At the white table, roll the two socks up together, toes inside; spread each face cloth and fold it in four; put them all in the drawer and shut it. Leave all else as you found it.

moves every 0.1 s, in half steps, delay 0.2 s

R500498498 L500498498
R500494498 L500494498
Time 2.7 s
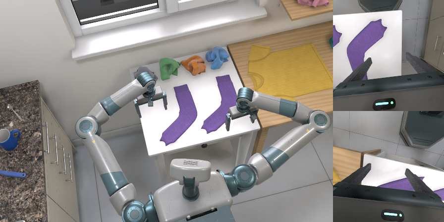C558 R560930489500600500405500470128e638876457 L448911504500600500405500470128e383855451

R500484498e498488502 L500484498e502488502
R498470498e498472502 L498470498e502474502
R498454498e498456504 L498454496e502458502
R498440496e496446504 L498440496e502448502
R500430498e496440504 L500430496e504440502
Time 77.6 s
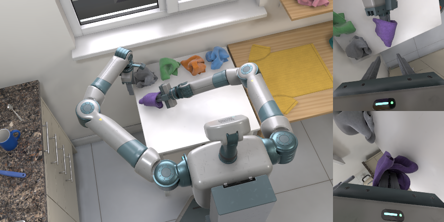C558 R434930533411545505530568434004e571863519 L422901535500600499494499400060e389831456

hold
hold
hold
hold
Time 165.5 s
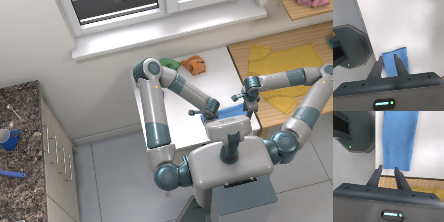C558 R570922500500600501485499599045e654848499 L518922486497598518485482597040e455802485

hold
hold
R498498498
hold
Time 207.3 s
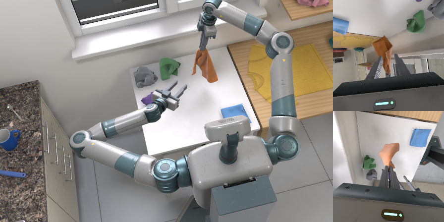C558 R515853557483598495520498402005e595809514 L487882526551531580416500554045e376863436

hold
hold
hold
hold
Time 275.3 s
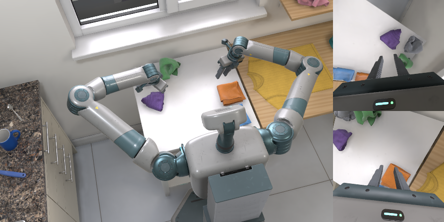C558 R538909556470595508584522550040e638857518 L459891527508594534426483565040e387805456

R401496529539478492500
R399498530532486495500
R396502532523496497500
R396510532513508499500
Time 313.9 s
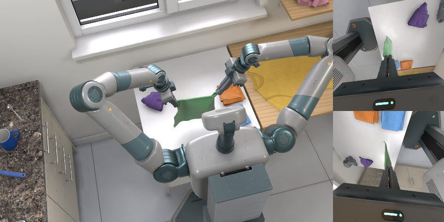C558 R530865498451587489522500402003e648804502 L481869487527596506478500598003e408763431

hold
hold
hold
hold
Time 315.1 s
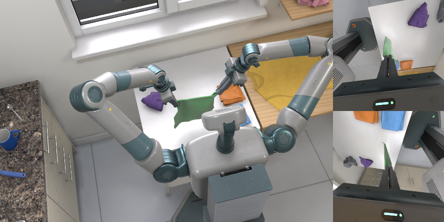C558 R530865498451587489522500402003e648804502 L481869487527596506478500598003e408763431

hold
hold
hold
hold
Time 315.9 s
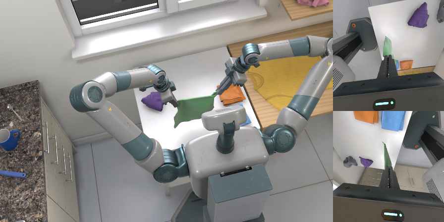C558 R530865498451587489522500402003e648804502 L481869487527596506478500598003e408763431

R511518470500490500500 L509516467e477520509
R515530460500484500500 L514528458e480522514
R516540455500480500500 L516538455e492512517
R518554459500474500500 L516552458
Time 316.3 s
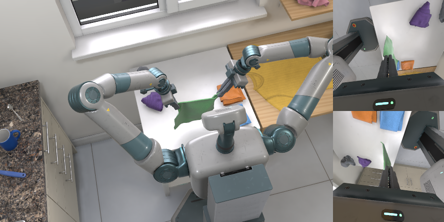C558 R532867495452587487525500403003e649805502 L482871483527596506478500598003e406765432

R515562469498474500500 L513560470
R508566492494482499500 L506564493496500499500
R499566512493494496500 L499562514492500498500
R493562531491502496500 L491560531490500498500
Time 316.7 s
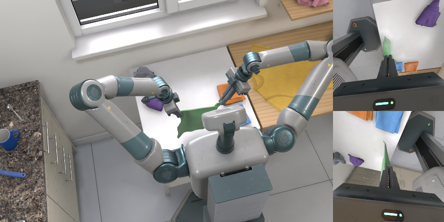C558 R534876489454586481538500407003e650810503 L484879478527596506478500598003e407766435

R489560541493506496500 L489558541490500498500
R490556543492508498500 L486556542492500498500
R490556545492508498500 L488554544492500498500
R491554547493508496500 L489552547494500499500
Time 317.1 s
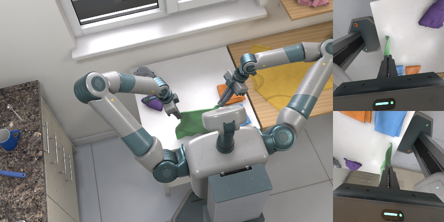C558 R533886494455586476538494408003e648816508 L483889483528596500478506597003e408770446

R489554549495508497500 L489550549494500499500
R489554549495508497500 L487550548494500499500
R489552549495508497500e481526520 L487550548492500498500
R489552549495508497500e477528521 L487550548
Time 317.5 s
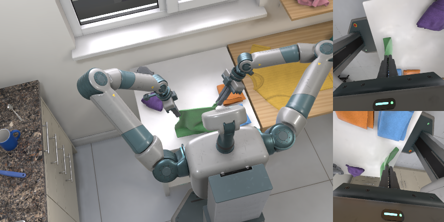C558 R531895502455586474534489406003e645822511 L482898491529596496479510597003e407778456

R489552551495508497500e477528521 L489550551494500499500
R486550552495508497500e474532523 L489550551494500499500
R488550553495508497500e475530521 L488548553494500499500
R488550553495508497500e473530521 L488548553494500499500e482574541
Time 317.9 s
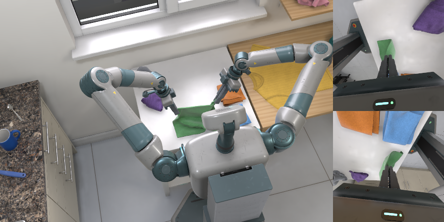C558 R530904510455585473530485406003e642827515 L480907499530595492479514597003e406787464

R488550553495508497500 L486548552e479584538
R488548553497510497500 L486548552497498497500e478584534
R486548552497510497500 L486548552495498497500e484582533
R488550553496508499500 L488548553e490586535
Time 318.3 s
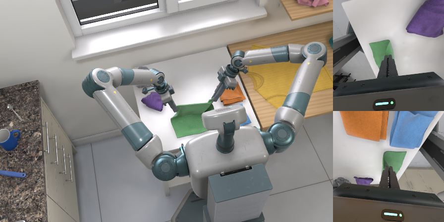C558 R528912519456585471525481405003e638832518 L478915508530595489479518596003e405798471

R488550553494506499500 L488548553494500499500e494582534
R488550553 L486548552e503574533
R488548553497502497500 L488546553496500499500e503576531
R489548551496500499500 L489546551496500499500e504580530
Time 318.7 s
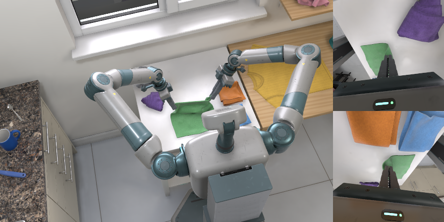C558 R526921528455584471521478405003e633837521 L476923517532594486479521595003e403811476

R489548551496500499500 L489546551496500499500e509578531
R490544545496500499500 L488542544496498499500e514562528
R492536537 L492534537496500499500e517548524
R494526525498500498500 L494522525e513536517
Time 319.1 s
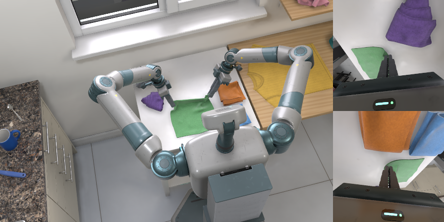C558 R524929537456584468521475405003e628843524 L474931526532593483480524595003e403823481

R496516516 L496514516e509526512
L498506508
hold
hold
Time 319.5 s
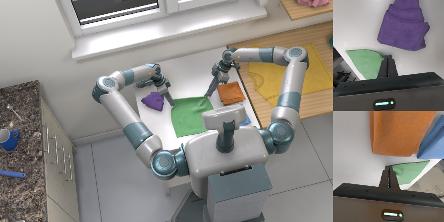C558 R523933541456584467521474406003e623848526 L473935530532593482480526594003e405829484

hold
R500500502 L498498500
R498500508 L498498502
R496502516 L495498505
R495502523 L492500508
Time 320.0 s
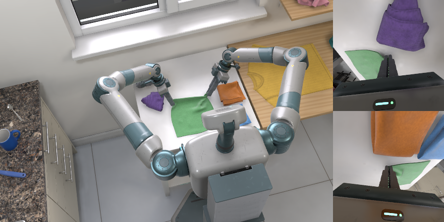C558 R523934542456584467521474406003e623848526 L473935531532593482480526594003e405830484

R495502530 L491500512
R495502530 L491500512
R496502526 L493500511
R498502518 L494498507
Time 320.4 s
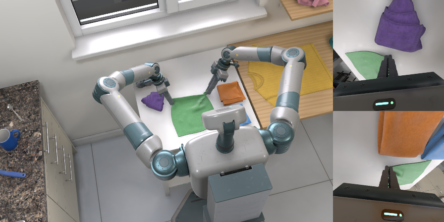C558 R522934546456584467521474406003e621849526 L472935532532593482480526594003e405831484

hold
hold
R500500500
hold
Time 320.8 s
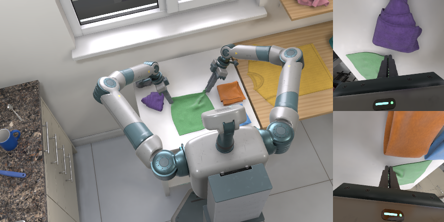C558 R521934549456584467521474406003e619850527 L471935534532593482480526594003e406831485

hold
R500500498500500500530 L498498498500498500530
R500498498
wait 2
R500496500
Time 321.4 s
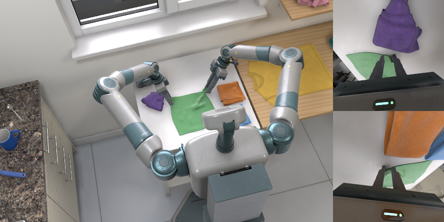C558 R521935549456584467521474406034e619850527 L471935534532593482479526594033e405831484

R500494500 L500496500
R500494502 L500494500
R498492502 L500494502
L500494502
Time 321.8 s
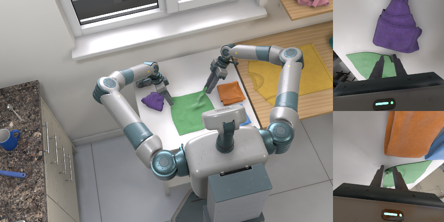C558 R521934549456584467521474406033e619850527 L471935534533593482479526594033e405831484

R498494500
L500496500
R500496498
hold
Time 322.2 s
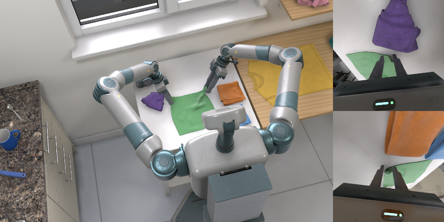C558 R521934550456584467521474406033e618850527 L470934534533593482479526594033e406831484

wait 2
R502494500 L498494500
R505488503 L496488501
R510478509 L493478505
R514468511 L488468506
R517460514503500495500 L486458509502502502500
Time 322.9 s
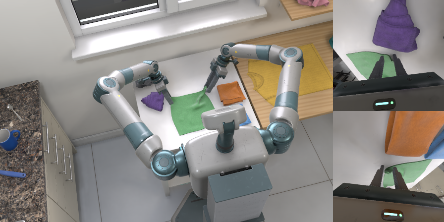C558 R521933550456584467521474406033e618849527 L470934535533593482479526594033e406831484

R517458514507498489500 L486454509503502507500
R514462509510496482500 L488458506503502513500
R509468504514494476500 L491466502504502517500
R506476501517494471500 L494474499506504520500
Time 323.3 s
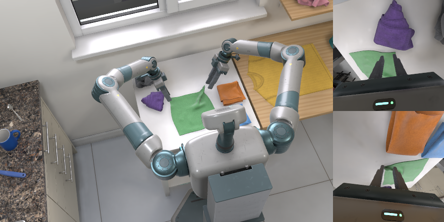C558 R524927553459586469521475405033e619845527 L468927536531594483479525595033e405827483

R502480498517494469500 L497480497506504520500
R501484496518494467500 L499484496506504520500
R494484492518494467500 L500484498506504520500
R488488489520494468500 L505488497505504522500
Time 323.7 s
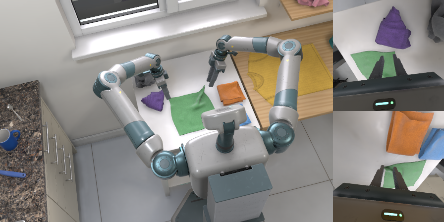C558 R525923553474593475520480404033e614836528 L467923537521597485478520596033e408820484

R485490484518494467500 L507488495506504520500
R482492481516494473500 L510492494506502518500
R481494483514496476500 L508494494505502515500
R483496484510496484500 L507496495504502511500
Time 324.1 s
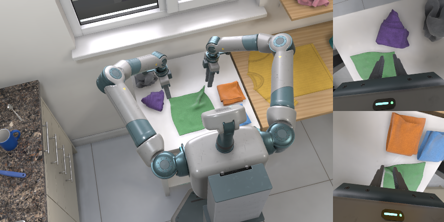C558 R523921552492598484520486403033e604827529 L468922536509599488478514597033e414814486

R486498489507498489500 L505498497502502509500
R492498492503498495500
L502498498
hold
